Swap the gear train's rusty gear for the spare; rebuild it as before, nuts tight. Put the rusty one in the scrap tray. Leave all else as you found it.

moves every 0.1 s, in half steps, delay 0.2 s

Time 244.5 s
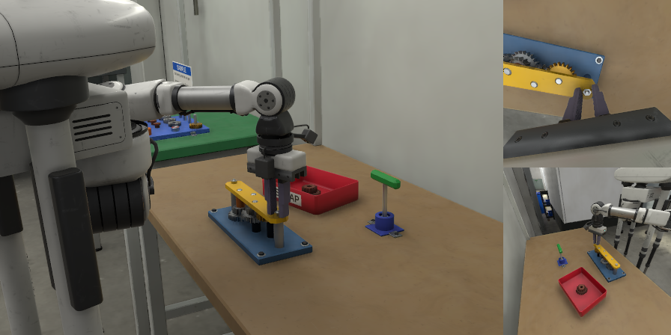C518 R509614517499600500581501441019e424560548

R500500500500398500500
R501500498500398500500
R500500500500396500500e498488496
R500500500500396500500
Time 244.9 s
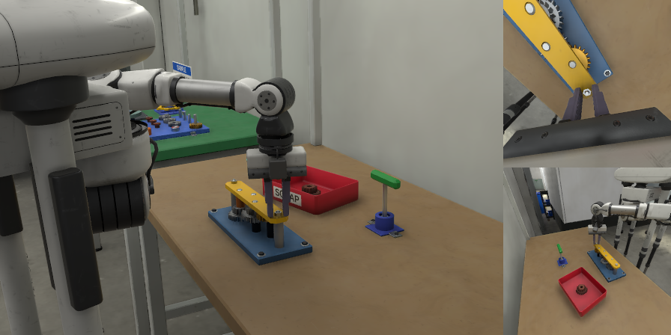C518 R509614517499600500599501513019e423552546

R500500500500396500500e499506502
R500498500500396500500e499506502
R500500500500396500500
R500500500500396500500e498498499
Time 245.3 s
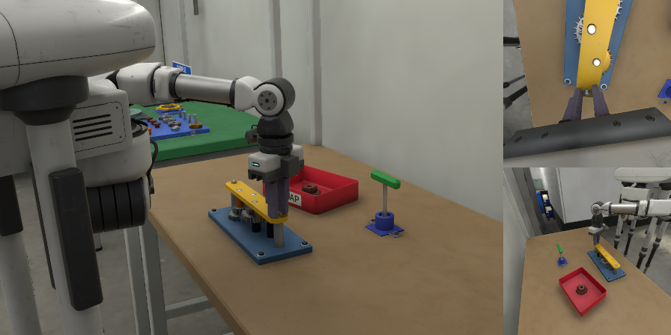C518 R509614517499600499570501572019e423550545

R500500500500396500500e500500500
R500500500500396500500e500508503
R500500500500396500500e500500500
R500500500500396500500e500500500
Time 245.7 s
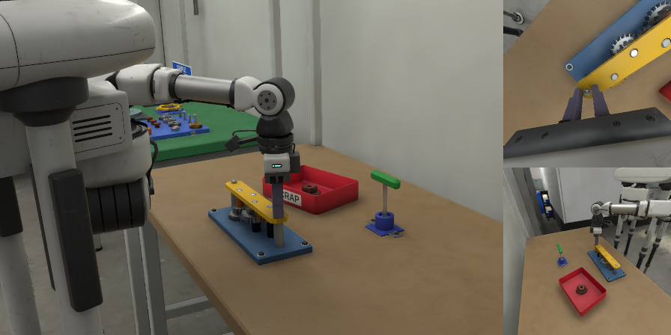C518 R509614517499600499492501600019e423549544

R500500500502396501500e502502501
R500500500502398501500
R500500500500430500500
R500500500500470500500
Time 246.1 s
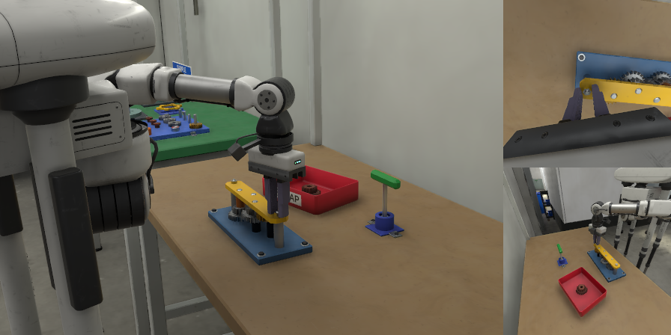C518 R509613517499600499425500566019e423550545

hold
R500500500500500500488
hold
hold
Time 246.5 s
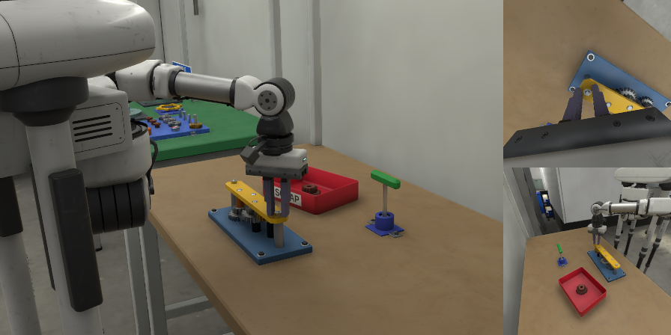C518 R509614517499600499408499539019e423547544

hold
hold
hold
R500500500500504500500
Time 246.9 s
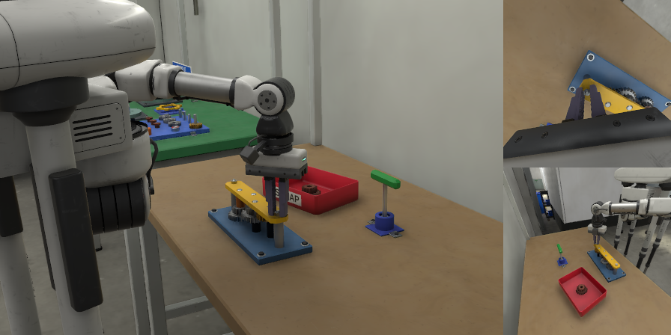C518 R508614517499600499408499539012e423547544

R500500500500536500500
R500500500500578500500
R500500500500602500500
R500500500500608500500e504550518
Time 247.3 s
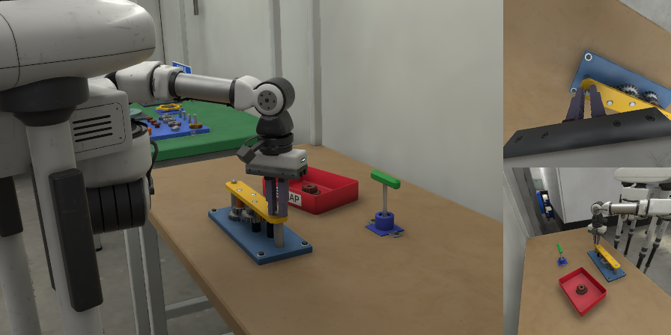C518 R508614517499600499417499555012e423548544

R500500500498610499500
R500500500498610499500
R500500500498610499500
R500500500498608499500
